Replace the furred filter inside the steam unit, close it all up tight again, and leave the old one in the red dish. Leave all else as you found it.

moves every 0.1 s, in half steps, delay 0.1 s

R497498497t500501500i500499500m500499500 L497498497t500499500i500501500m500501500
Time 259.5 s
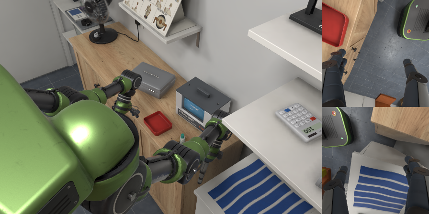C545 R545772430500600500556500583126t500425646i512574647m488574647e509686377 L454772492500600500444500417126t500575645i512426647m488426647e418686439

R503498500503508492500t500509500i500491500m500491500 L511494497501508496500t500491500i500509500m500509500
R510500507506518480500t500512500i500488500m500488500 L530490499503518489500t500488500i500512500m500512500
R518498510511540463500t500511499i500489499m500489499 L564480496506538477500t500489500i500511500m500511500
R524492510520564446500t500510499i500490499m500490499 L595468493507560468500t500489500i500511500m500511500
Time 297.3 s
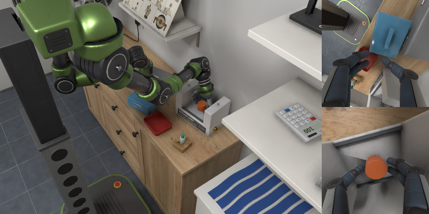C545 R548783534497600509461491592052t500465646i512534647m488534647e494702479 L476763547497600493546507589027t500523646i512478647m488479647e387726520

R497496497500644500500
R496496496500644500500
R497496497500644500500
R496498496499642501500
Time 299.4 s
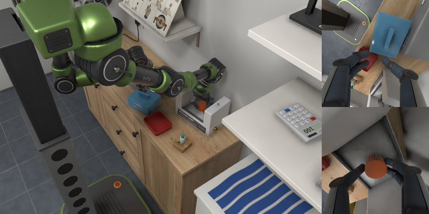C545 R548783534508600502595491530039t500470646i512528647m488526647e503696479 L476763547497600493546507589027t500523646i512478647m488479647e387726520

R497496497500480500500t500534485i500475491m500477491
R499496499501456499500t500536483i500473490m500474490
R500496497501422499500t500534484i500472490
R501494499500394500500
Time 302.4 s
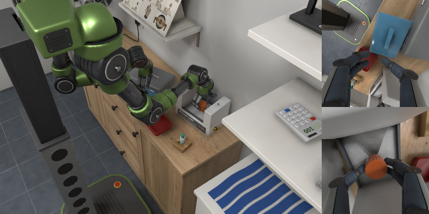C545 R548782534493600495419492441040t500471645i512529647m488528647e482717461 L475763547497600493546507589027t500523646i512478647m488479647e387726520

R501496496500538500500t500497500i500504500m500504500
R500498497500572500500t500495500i500505500m500506500
R500500497500602500500
R500500497500626500500m500503500
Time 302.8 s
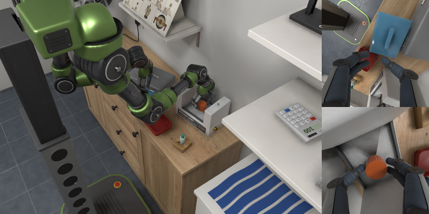C545 R549782534491600497405491469050t500466645i512533647m488533647e483716463 L476763547497600493546507589027t500523646i512478647m488479647e387726520

R500500497501638499500m500501500
R500498497500644497500
R499498496500646497500
R497498497499646499500
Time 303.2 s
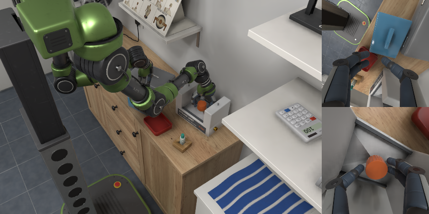C545 R549782533492600504411491545051t500465645i512534647m488534646e486711471 L476763547497600493546507589027t500523646i512478647m488479647e387726520

R497498497499644499500
R497496497499644499500
R497496497500644500500
R497496497500646500500
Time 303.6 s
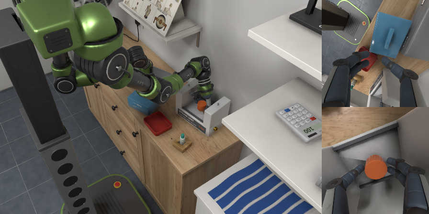C545 R548782534498600509471491595051t500465645i512534647m488534646e493702479 L476763547497600493546507589027t500523646i512478647m488479647e387726520

R496496496500646500500
R496496496499646501500
R496496496499644501500
R497496497499640501500
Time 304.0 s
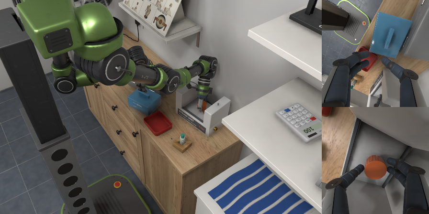C545 R548782534504600509540491591051t500465645i512534647m488534646e499696483 L476763547497600493546507589027t500523646i512478647m488479647e387726520

R497498497500634500500
R497498497500610500500
R497498497501582501500
R497496497501548501500
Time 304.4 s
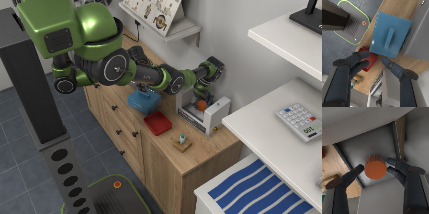C545 R548782534509600503591491540051t500465645i512534647m488534646e503695480 L476763547497600493546507589027t500523646i512478647m488479647e387726520

hold
R497498497500508500500
hold
hold
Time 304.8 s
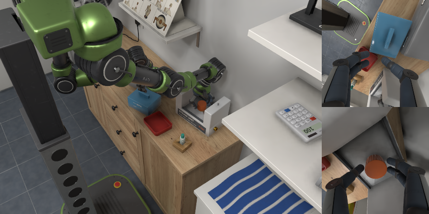C545 R548782534508600502595491530051t500465645i512534647m488534646e503696479 L476763547497600493546507589027t500523646i512478647m488479647e387726520

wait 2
R499500499t500504501i500496500m500496500
Ri500495500m500495500
Rt500505500i500495500m500495500
R497496497t500505500i500495500m500495500
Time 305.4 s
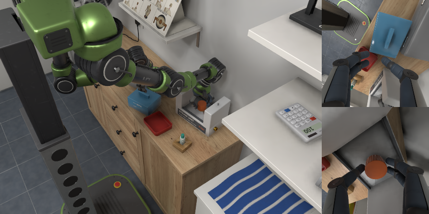C545 R548782534508600502595491530044t500469646i512530647m488530647e503696479 L476763547497600493546507589027t500523646i512478647m488479647e387726520

Rt500505500i500495500m500495500
Rt500500499i500495500m500495500
Rt500507498i500495499m500495499
R499498499500498500500t500521493i500485495m500485495
R497498497500480500500t500532486i500476491m500476491
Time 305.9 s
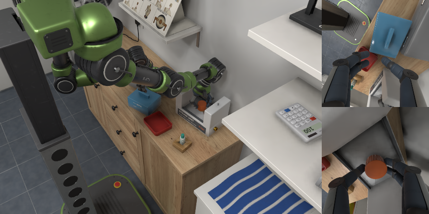C545 R548782534508600502595491530038t500472645i512527647m488527647e503696479 L476763547497600493546507589027t500523646i512478647m488479647e387726520

R499496499500456500500t500534484i500473490m500474490
R500496497500422500500i500473490m500473490
R500494497500394500500t500533486
R501494496500372500500
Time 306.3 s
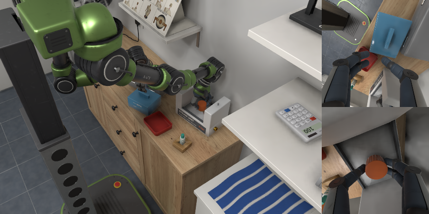C545 R548783534508600505584491554036t500473644i512526646m488526646e503695481 L475763547497600493546507589027t500523646i512478647m488479647e387726520

R501494496500362500500
R503494497500358500500
R503494497499358499500
R501494499499358499500
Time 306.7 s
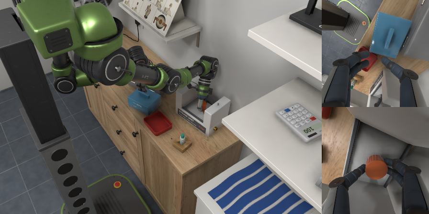C545 R548782533501600509516491598036t500473644i512526646m488526646e498697482 L476763547497600493546507589027t500523646i512478647m488479647e387726520

R501494499499358499500
R503496500499358499500
R503496500500358497500
R501496501500358497500
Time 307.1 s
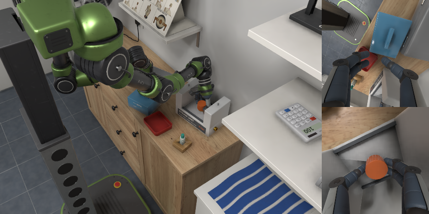C545 R549782534494600507441491580036t500473644i512527646m488526646e491706476 L476763547497600493546507589027t500523646i512478647m488479647e387726520

R500494500500358497500
R500494500499358499500
R499494501500358500500
R499492501500360500500
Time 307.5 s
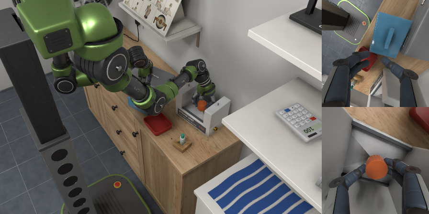C545 R549782534491600502403491524036t500473644i512526646m488526646e486712470 L476763547497600493546507589027t500523646i512478647m488479647e387726520

R499492501501366499500
R500492500503386497500
R499492499503414497500
R499492499501448499500
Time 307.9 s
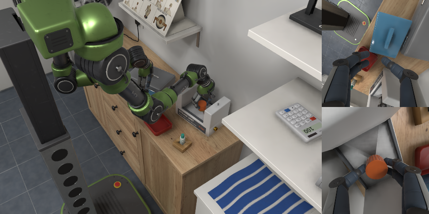C545 R549781534493600495413492451036t500473644i512527646m488526646e482716462 L476763547497600493546507589027t500523646i512478647m488479647e387726520

R499498499500474500500
hold
hold
hold
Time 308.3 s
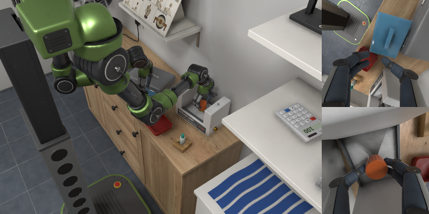C545 R549781534493600495420491441036t500473644i512527646m488526646e482716461 L476763547497600493546507589027t500523646i512478647m488479647e387726520

hold
R497478497
R497460497
R494450491
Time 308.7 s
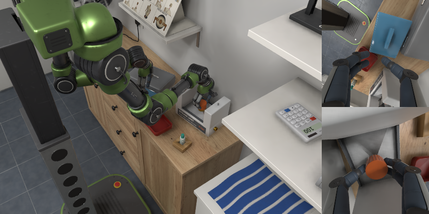C545 R549779534493600495420492441036t500473644i512527646m488526646e482717461 L476763547497600493546507589027t500523646i512478647m488479647e387726520

R486452483
R469460457
R451466428500502500500 L501498499
R437472394500504500500 L518492490
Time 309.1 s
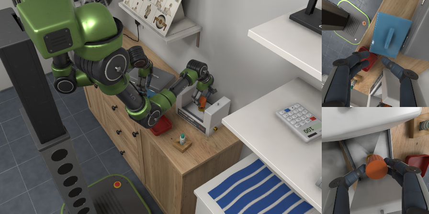C545 R546773531494600495420492441036t500473644i512527646m488526646e480718459 L476763547497600493546507589027t500523646i512478647m488479647e387726520

R430474367500508500500 L540484480
R436476350499514501500 L578472462
R447480339499520501500 L609462448501502499500
R464486333499528501500 L635454440501504499500
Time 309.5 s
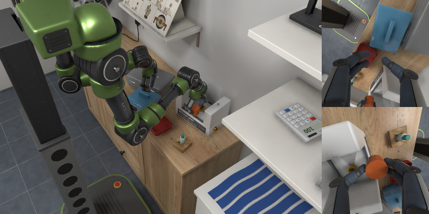C545 R536769510494600496417492445036t500473644i512527646m488526646e468724443 L483760544497600494546507589027t500523646i512478647m488479647e392726521

R482492329499538501500 L647450438500506500500
R501498327499548501500t500532487i500472489 L656454447500506500500
R515504328499558501500 L661462458
R525510329500568500500 L666482477
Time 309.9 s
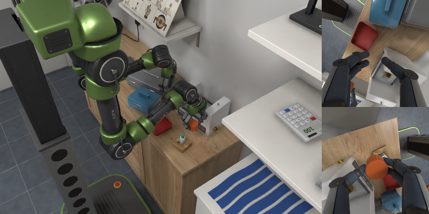C545 R533767483492600497407492464036t500473644i512526646m488526646e455726429 L507753535496600494549507587027t500523646i512478647m488479647e415724522

R529514330499574499500 L666502491501502499500
R529516330499578499500 L661524504
R526516330497580500500 L650538512500502497500
R522516329497578500500 L620538513
